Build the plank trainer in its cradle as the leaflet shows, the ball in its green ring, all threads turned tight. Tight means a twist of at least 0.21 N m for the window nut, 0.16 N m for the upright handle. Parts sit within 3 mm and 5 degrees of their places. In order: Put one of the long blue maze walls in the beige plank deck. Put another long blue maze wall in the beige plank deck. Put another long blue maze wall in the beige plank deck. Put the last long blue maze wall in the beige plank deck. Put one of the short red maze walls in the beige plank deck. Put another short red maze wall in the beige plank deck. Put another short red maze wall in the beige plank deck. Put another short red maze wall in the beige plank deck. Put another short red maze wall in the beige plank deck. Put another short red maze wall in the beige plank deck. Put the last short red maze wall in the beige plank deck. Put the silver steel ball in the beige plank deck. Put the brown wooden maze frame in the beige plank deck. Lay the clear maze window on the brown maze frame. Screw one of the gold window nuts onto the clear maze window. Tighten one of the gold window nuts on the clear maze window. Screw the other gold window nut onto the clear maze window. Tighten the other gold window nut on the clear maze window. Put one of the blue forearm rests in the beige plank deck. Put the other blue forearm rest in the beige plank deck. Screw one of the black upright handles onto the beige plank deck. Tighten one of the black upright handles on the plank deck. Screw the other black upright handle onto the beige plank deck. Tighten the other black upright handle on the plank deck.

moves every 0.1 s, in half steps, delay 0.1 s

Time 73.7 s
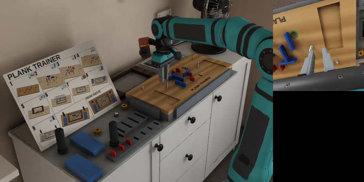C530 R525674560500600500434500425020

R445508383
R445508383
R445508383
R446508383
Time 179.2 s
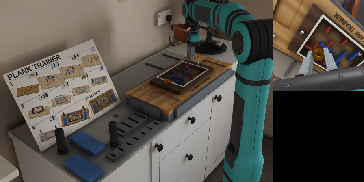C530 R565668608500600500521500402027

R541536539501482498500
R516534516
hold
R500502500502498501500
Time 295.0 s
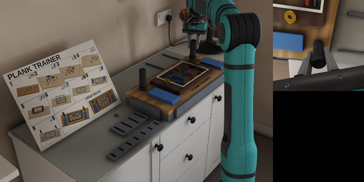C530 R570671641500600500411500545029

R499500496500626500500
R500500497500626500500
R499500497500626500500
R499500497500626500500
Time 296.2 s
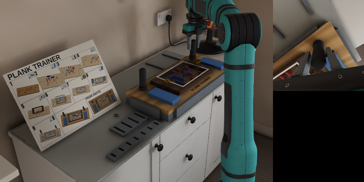C530 R570671641500600500592500539039

R499496497500494500500
R499496497500456500500
R499496497500414500500
R499496497500386500500
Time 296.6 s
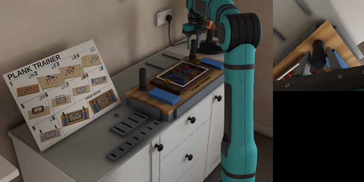C530 R570671641500600500591500541038

R498498499500378500500
R499498499501376499500
R499498498502376499500
R498496496502376499500
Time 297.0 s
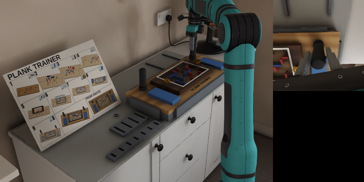C530 R570671641500600500540500592038

R499496496500376500500
R500496498500376500500
R500496498500376500500
R499496497500376500500
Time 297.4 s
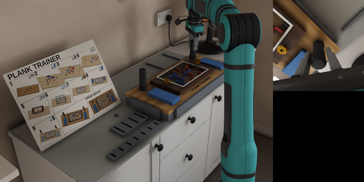C530 R570671641500600500463500593038

R499496497500376500500
R500496497501376501500
R501498497501376502500
R498498496500376500500
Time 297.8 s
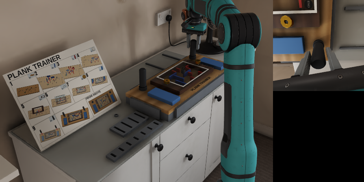C530 R570671641501600500408500540038

R498498498500376500500
R498496498500376500500
R500496498500376500500
R499496497500376500500
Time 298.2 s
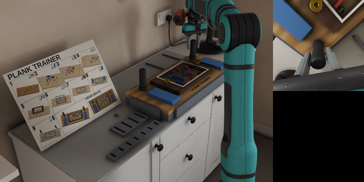C530 R570671641500600501411501455038

R499496497500376500500
R500496497497376500500
R501496497497376499500
R499498498500376500500
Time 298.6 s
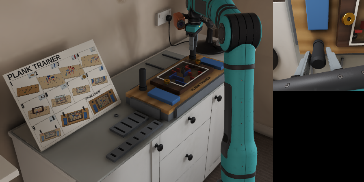C530 R570671641500600501459501409038

R498498499500376500500
R498496496500376500500
R498496498498376498500
R499498497501376498500
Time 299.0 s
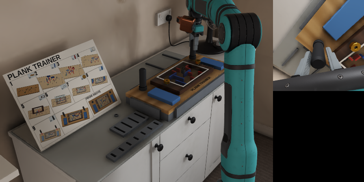C530 R570671641500600501536501407038

R499498497500382500500
R500496497500418500500
hold
hold
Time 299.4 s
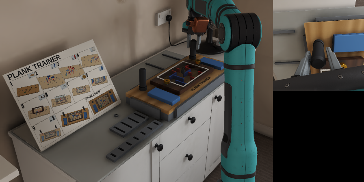C530 R570671641499600500588501452038

hold
hold
R499498498500500500462
hold
hold
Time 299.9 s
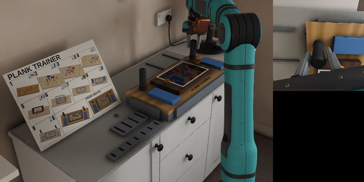C530 R570671641500600500590500456030

hold
R499498498500524500500
R499498498500566500500
R499498498500602500500
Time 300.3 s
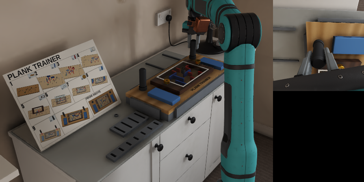C530 R570671641500600500588500453029

R500498497500620500500
R500498497500624500500
R499498497500624500500
R499498497500624500500
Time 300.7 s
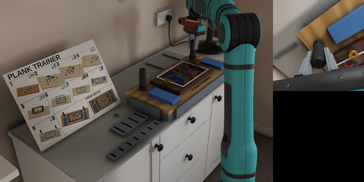C530 R570671641500600500539500408029

R498498498500624500500
R500498498500624500500
R500498498500624500500
R499498498500624500500
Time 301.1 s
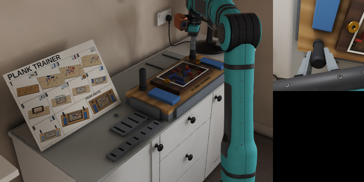C530 R570671641500600500463500407029

R499498498500624500500
R500498497500624500500
R499498497500624500500
R499498497500626500500
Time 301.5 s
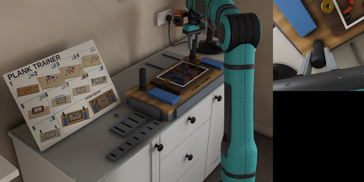C530 R570671641500600500405500470029

R498498498500626500500
R500498498500624500500
R500498498500624500500
R499498498500624500500
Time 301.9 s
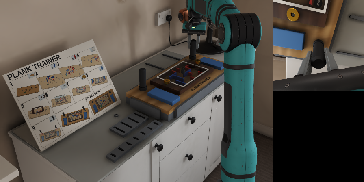C530 R570671641500600500407500537029

R499498498500624500500
R500498497500624500500
R499498497500624500500
R499498497500624500500
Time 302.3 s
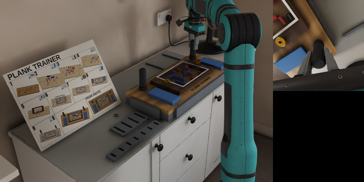C530 R570671641500600500460500592029

R498498498500624500500
R500498498500624500500
R500498498500624500500
R499498498500624500500
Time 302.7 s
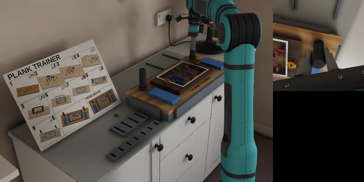C530 R570671641500600500536500593029

R499498498500626500500
R500498497500602500510
R499498497500560500509
hold
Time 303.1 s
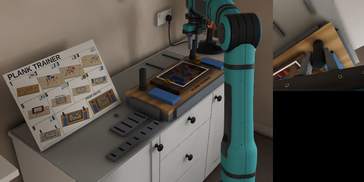C530 R570671641500600500590500543035

hold
R499496497500476500500
R499496497500434500500
R499496497500398500500
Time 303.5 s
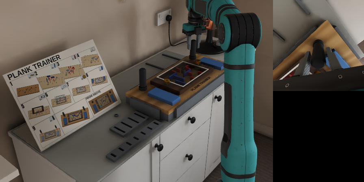C530 R570671641500600500593500537038

R499498497500380500500
R500498497501376498500
R500498497502376499500
R498496496502376499500
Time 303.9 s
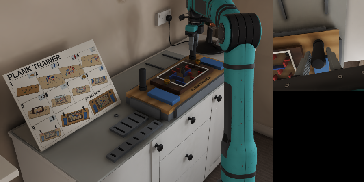C530 R570671641500600500540500592038

R499496498500376500500
R498496498500376500500
R500498498500376500500
R499498498502376501500
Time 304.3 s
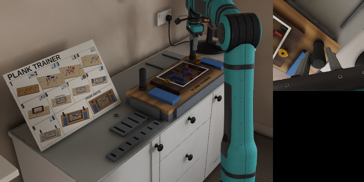C530 R570671641500600500464500593038

R499496497502376501500
R500496497500376500500
R500496497500376500500
R499498498500376500500
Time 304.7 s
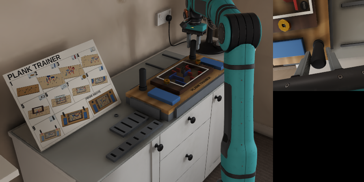C530 R570671641500600500413500549038

R499498498500376500500
R500498498500376500500
R500496498498376500500
R499496498498376501500
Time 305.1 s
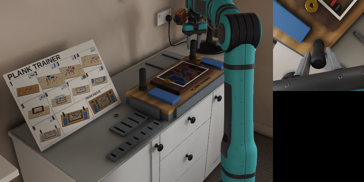C530 R570671641501600501407501464038

R499496497499376502500
R500498497500376500500
R499498496500376500500
R498498497500376500500
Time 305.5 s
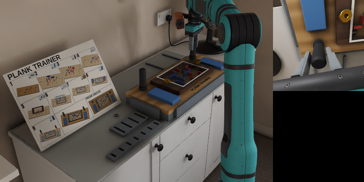C530 R570671641500600501459501409038

R497498499500376500500
R500496498500376500500
R498496498498376498500
R499496498499376498500
